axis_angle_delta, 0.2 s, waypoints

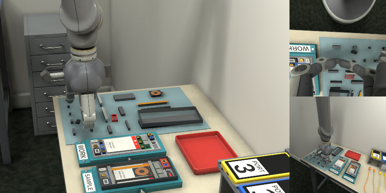R 428 -206 29, 1 3 -100, 19 98 4, 5, tips 0 -15 158, 30 117 164, 0 13 160, -30 118 162. Base. Camera 130 -1182 590, 38 81 -44, 91 -42 1

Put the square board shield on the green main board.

position: 4.1 -6.4 1.5; rotation: 0.55 0.84 -0.04 0.2; gripper: 0.2; thumb: 0.0 0.1 -0.1; index: 0.0 0.3 -0.2; middle: 0.0 -0.1 -0.1; ring: 0.0 -0.2 0.1
base: 0.1 0.0 0.0
